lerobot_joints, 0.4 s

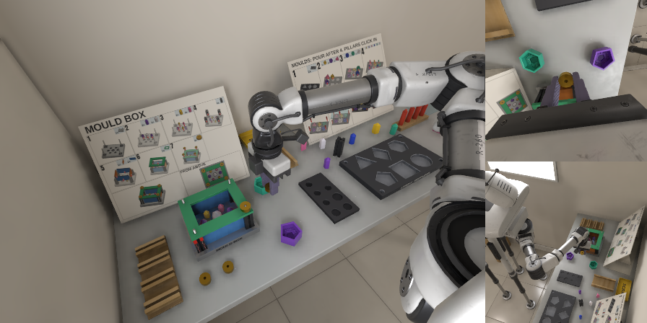R joints 57 109 -83 125 -71 85 -26, 618 56 109, 0 -1 -100, -100 -7 0, 26. Torso joints 555. Base. Camera 237 259 597, 70 -25 -67, -43 -89 -11
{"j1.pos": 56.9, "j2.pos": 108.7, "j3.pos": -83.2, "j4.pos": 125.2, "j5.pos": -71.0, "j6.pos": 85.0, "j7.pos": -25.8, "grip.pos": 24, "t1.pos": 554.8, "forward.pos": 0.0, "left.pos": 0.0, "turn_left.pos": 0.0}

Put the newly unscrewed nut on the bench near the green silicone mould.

{"j1.pos": 56.3, "j2.pos": 108.8, "j3.pos": -89.5, "j4.pos": 126.7, "j5.pos": -74.4, "j6.pos": 79.7, "j7.pos": -2.9, "grip.pos": 0, "t1.pos": 554.9, "forward.pos": -0.1, "left.pos": 0.0, "turn_left.pos": 0.0}
